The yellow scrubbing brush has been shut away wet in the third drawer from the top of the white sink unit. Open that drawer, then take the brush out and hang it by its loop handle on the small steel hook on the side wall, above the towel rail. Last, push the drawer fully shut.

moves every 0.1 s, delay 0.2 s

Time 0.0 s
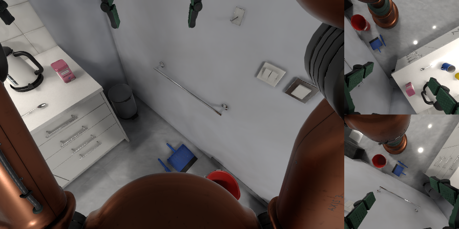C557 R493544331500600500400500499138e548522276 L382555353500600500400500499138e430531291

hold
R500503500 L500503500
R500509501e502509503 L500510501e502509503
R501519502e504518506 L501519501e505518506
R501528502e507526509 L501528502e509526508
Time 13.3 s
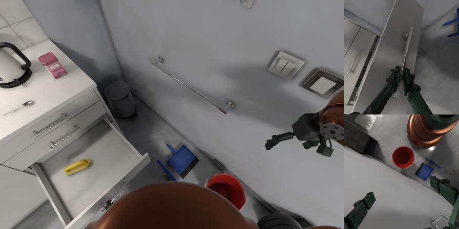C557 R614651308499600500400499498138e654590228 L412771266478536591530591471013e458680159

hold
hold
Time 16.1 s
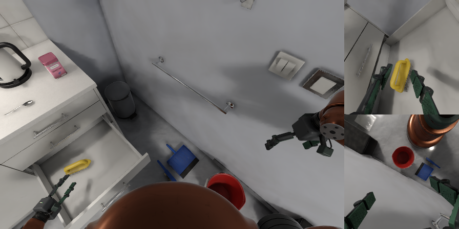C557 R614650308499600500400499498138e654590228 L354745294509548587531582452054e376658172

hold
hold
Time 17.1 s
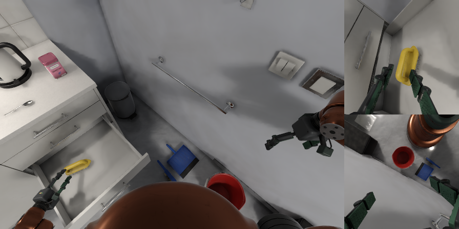C557 R614651308499600500400499498138e654590228 L344752304502552586527582450045e373665183

L500517527
L500514523
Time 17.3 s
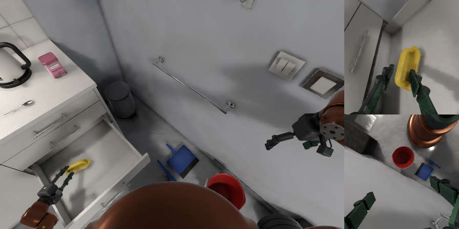C557 R614650308499600500400499498138e654590228 L345755310502552585527582450043e372669189

L501510516
Le503508507
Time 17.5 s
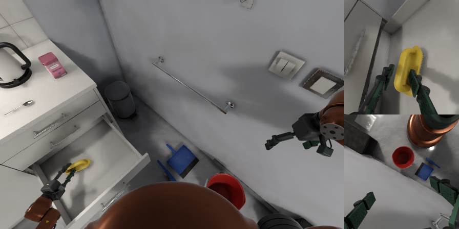C557 R614651308499600500400499498138e654590228 L344758315502552585528582449043e372671193

hold
L500500500500500500460
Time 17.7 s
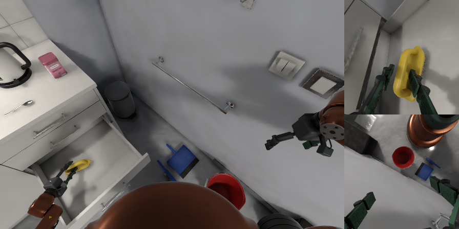C557 R614650308499600500400499498138e654590228 L344761318502552585528582449043e372673197

L500499500500500500460
L500500500500500500460
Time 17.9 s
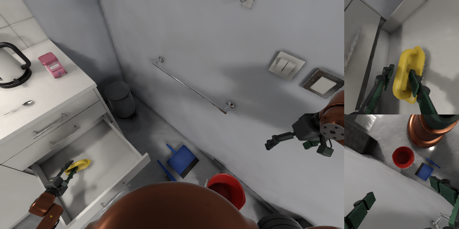C557 R614650308499600500400499498138e654590228 L345761319502553585528582449043e373674197

hold
hold
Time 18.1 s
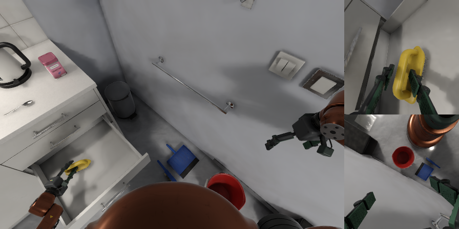C557 R614650308499600500400499498138e654590228 L345761319502553585527582449043e373674197

L500499500500500500463
hold
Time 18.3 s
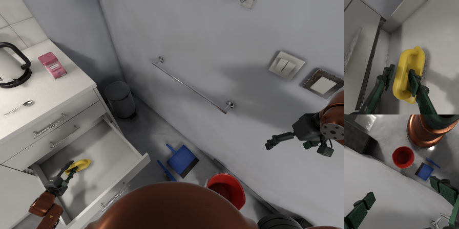C557 R614650308499600500400499498138e654590228 L345761319502553585528582449037e373674197

hold
hold
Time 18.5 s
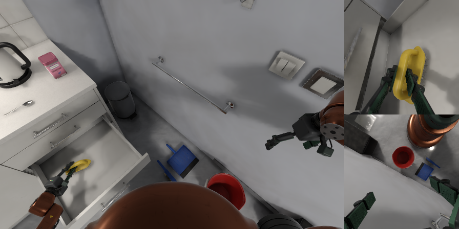C557 R614650308499600500400499498138e654590228 L345761319502552585527582449022e373674197

hold
L500499499
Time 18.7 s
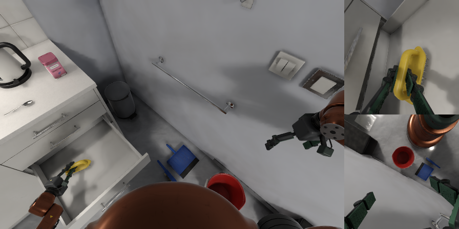C557 R614650308499600500400499498138e654590228 L345761319502552585527582449021e373674197

L500490499
L501478498
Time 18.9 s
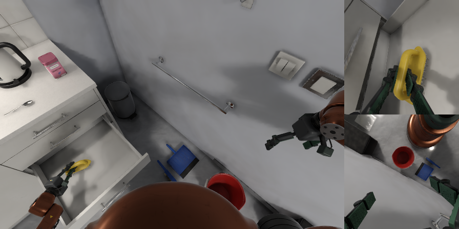C557 R614650308499600500400499498138e654590228 L345761319502552585527582449021e373674197

L503462498
L504453496
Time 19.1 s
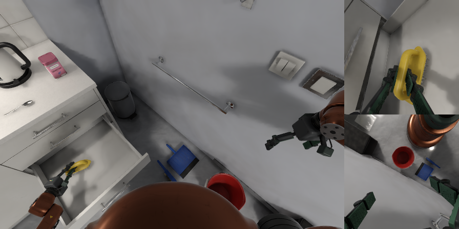C557 R614650308499600500400499498138e654590228 L345760318502553585528581449021e373674196

L505446496
L505445496
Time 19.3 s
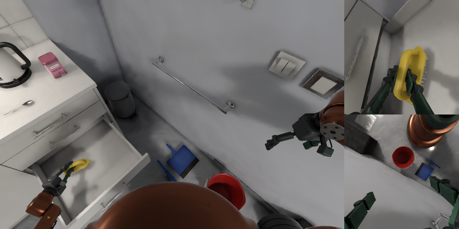C557 R614650308499600500400499498138e654590228 L345755318501553585528581449021e371670194

L505451496
L505460497
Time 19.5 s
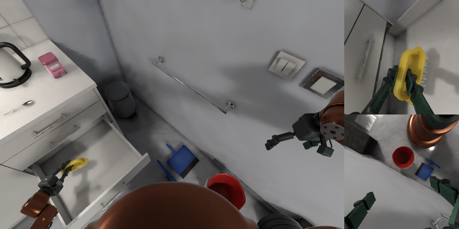C557 R614650308499600500400499498138e654590228 L346746318501553585528581449021e369665190

L503475498
hold
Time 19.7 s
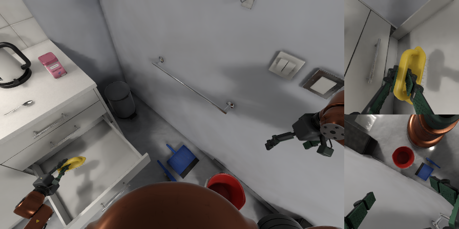C557 R614650308499600500400499498138e654590228 L347737317501553585527581449021e366658187

hold
hold
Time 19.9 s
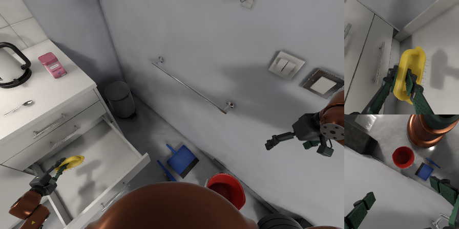C557 R614650308499600500400499498138e654590228 L347732316502553585527581449021e365655185

hold
L512490508502501497500
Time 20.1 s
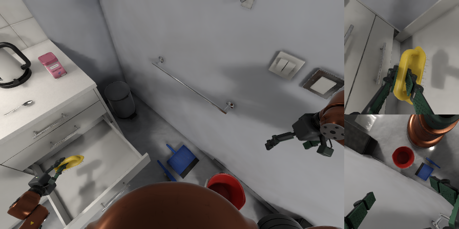C557 R614650308499600500400499498138e654590228 L347731316502553585528581449021e365654184

L525481517504502494500
L539471527506503491500
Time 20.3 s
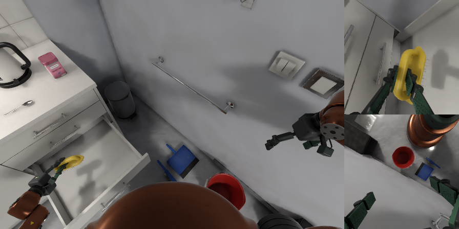C557 R614650308499600500400499498138e654590228 L347731316502553585528582449021e365654184

L546466532506504489500
L550463534507505488500
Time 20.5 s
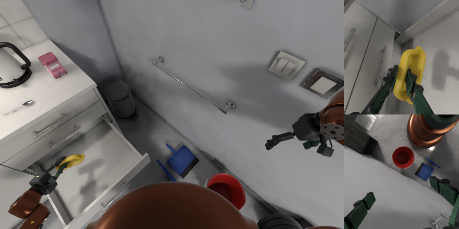C557 R614650308499600500400499498138e654590228 L351728319504551586529582450021e365654185

L552462534507505487500
L552462534507505487500
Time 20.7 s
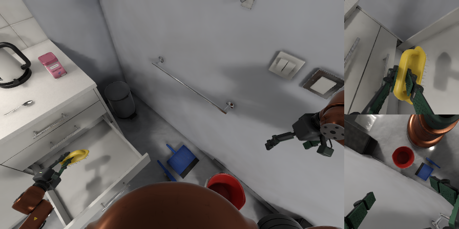C557 R614650308499600500400499498138e654590228 L358723324508548588533582453021e365655186

L552461533507505488500
L552460533506505488500
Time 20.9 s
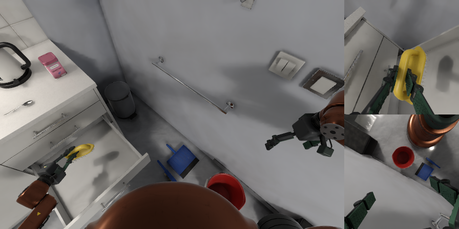C557 R614650308499600500400499498138e654590228 L367717330514543589538581455021e364655189

L552461532506505488500e500515521
L552461532506506488500e500516523
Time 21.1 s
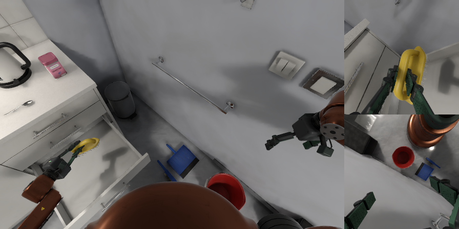C557 R614650308499600500400499498138e654590228 L375710336520538590543580457021e363657192

L552460531506506488500
L553459530505506488500
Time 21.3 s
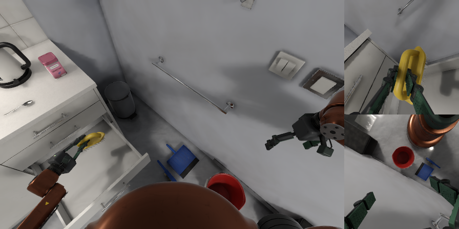C557 R614650308499600500400499498138e654590228 L384704341525534591547578458021e363659195

L553459530504506488500e504521531
L553459529504507488500e504520534
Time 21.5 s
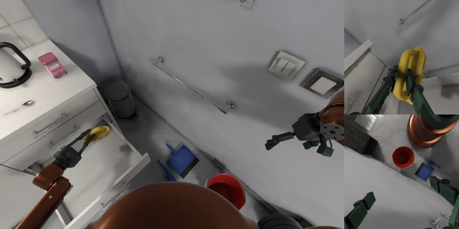C557 R614650308499600500400499498138e654590228 L393697347530528591551576460021e363662199

L553459528504507489500e505520537
L553458527504508489500e506519539
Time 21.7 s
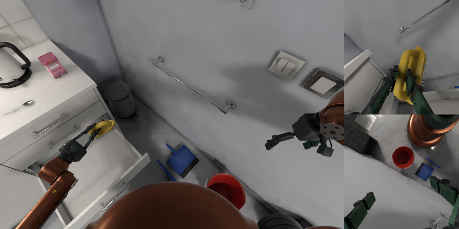C557 R614650308499600500400499498138e654590228 L402690352535524591555573460021e364666204

L553457526504508489500e507518542
L553456525504508489500e509518544
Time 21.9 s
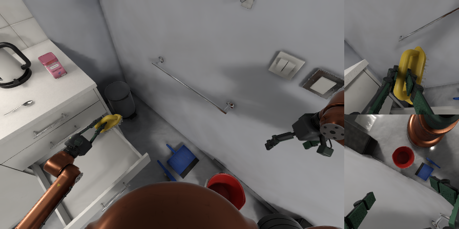C557 R614650308499600500400499498138e654590228 L411684357540519590558570459021e365670210

L552457525504508490500e514521545
L553457524503508490500e517521547
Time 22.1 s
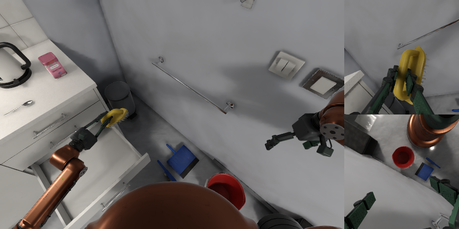C557 R614650308500600500400500498138e654590228 L420676361545514588561567458021e366673217

L553456523503508490500e518518550
L553455522502509490500e516512552
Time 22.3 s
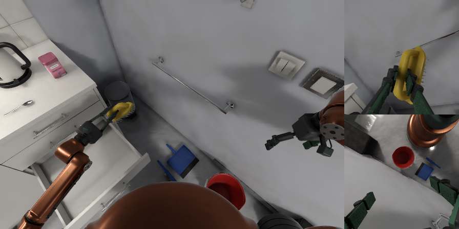C557 R614650308500600500400500498138e654590228 L429669366550510586563565456021e368677225

L553455521502509490500e516508553
L553454520502510491500e522508554
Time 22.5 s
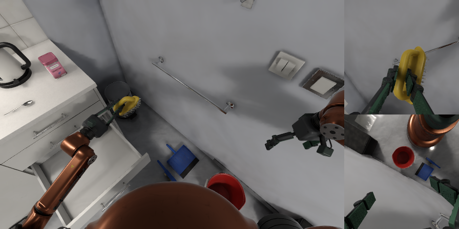C557 R614650308500600500400500498138e654590228 L438662370554505584564562455021e372680233

L553455518502510491500e527509554
L554454517501510492500
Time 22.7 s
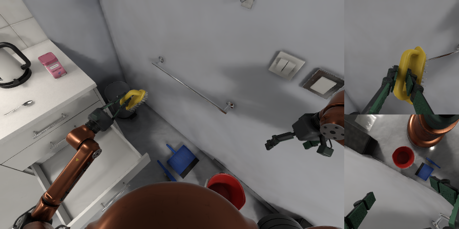C557 R614650308500600500400500498138e654590228 L447654374559501581565558452021e375682242

L554454516501511492500
L553453516501511492500
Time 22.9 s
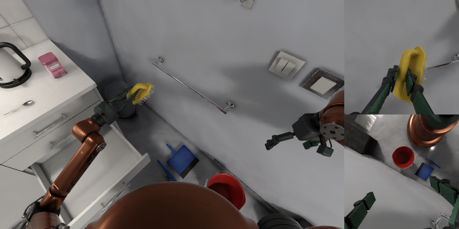C557 R614650308500600500400500498138e654590228 L456647377563497577565556449021e379684252

L552453514501511493500
L553453513500512493500
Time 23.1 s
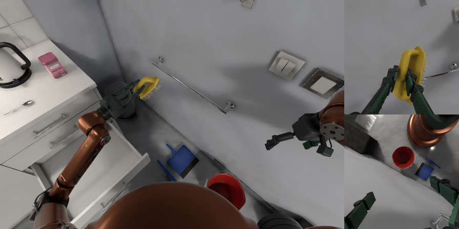C557 R614650308500600500400500498138e654590228 L466639380568494573565553445021e383684261

L553452511500512494500
L553451510499513494500e518471553
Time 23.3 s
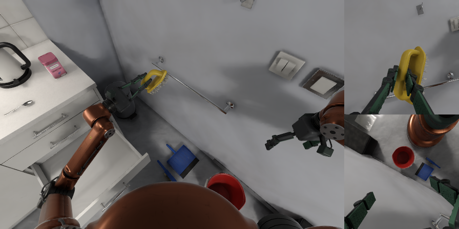C557 R614650308500600500400500498138e654590228 L475631383572490569563550441021e387682271

L552451509499513494500e518467551
L552451508499514495500
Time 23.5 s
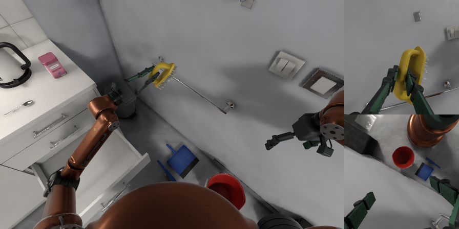C557 R614650308500600500400500498138e654590228 L484623385577487563560548436021e391679280

L550453506499514496500
L543458504499512497500
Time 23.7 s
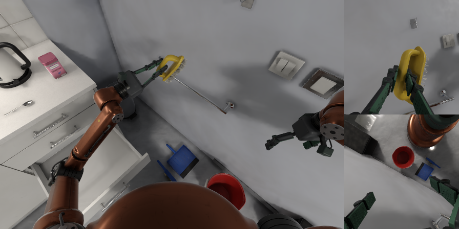C557 R614650308500600500400500498138e654590228 L493615386581485557557546431021e394674289

L535465502498510497500
L532468502498509498500
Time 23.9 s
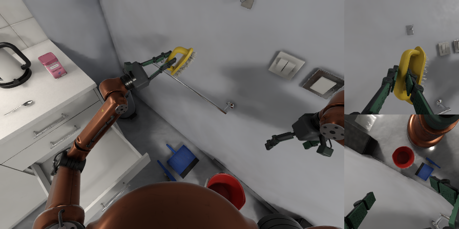C557 R614651308500600500400500498138e654590228 L502607388585483550552544427021e397667297

L533466501498510498500
L540460501498513498500
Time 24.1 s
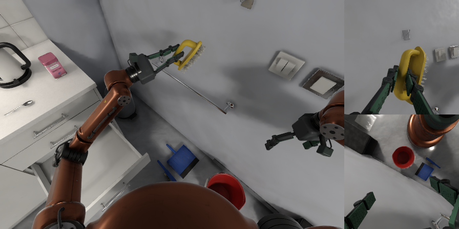C557 R614651308500600500400500498138e654590228 L509600388588482544548542423021e400661303

L545454499498515498500
L549450497498516499500
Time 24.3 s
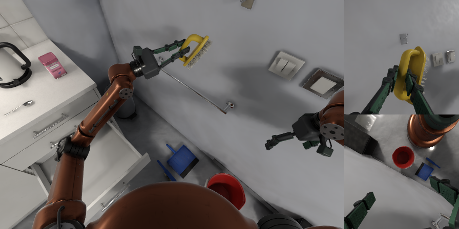C557 R614650308500600500400500498138e654590228 L514595388590482540544541420021e403657308

L549450495497516500500
L545454494497515500500
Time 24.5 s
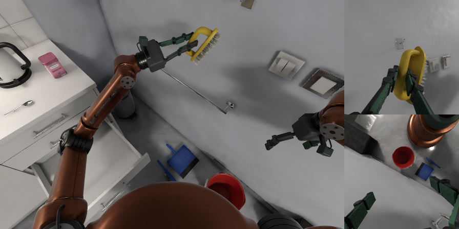C557 R614650308500600500400500498138e654590228 L522588389593481532537539416021e408650313

L537461495498513500500
L524475496499509500500
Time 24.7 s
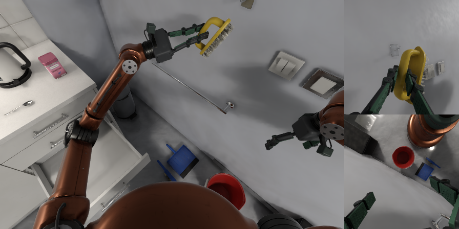C557 R614651308500600500400500498138e654590228 L530579388596481523528538412021e416643319

L511487498
hold
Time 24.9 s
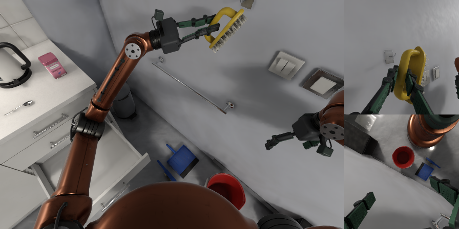C557 R614651308500600500400500498138e654590228 L537572387597482515521537409021e424636323

hold
hold
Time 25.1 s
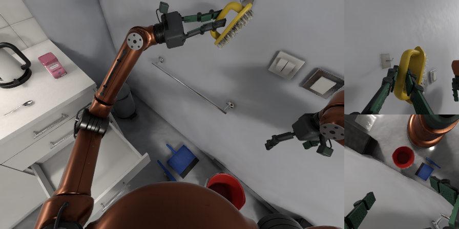C557 R613651308499600500400499498138e654590228 L540569387598482511517537409021e427633324

hold
L503498511
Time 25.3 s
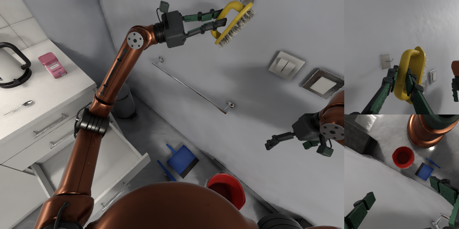C557 R614651308499600500400499498138e654590228 L540569387598482511517537409021e428633324

L506497522499500499500
L511496530
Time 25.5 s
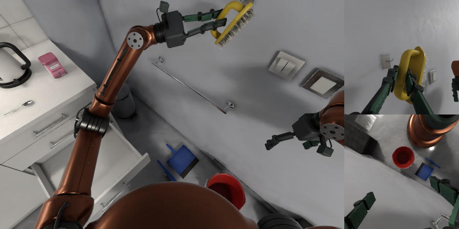C557 R614651308499600500400499498138e654590228 L540569387598482511517537409021e428633324

L514497530
L515498526
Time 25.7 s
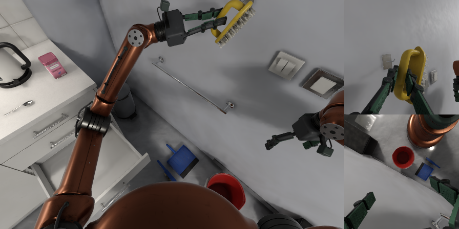C557 R614650308499600500400499498138e654590228 L541569390598482511517537409021e430632325

L515498522
L516499520
